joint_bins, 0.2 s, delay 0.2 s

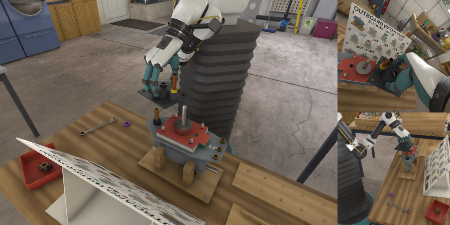R joints 16 12 116 -21 -109 48, 428 -369 292, 3 -1 -100, 50 -86 2, 54, tips 15 12 125, 24 80 125, 6 81 125, -10 43 55, -22 42 51. Torso joints 450. Base. Camera 891 -458 562, -77 18 -61, 21 98 1

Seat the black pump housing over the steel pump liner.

138 121 116 130 135 113 105 128 128 128 128 128 128 128 128 128 128 128 128 128 128 128 128 128 128 128
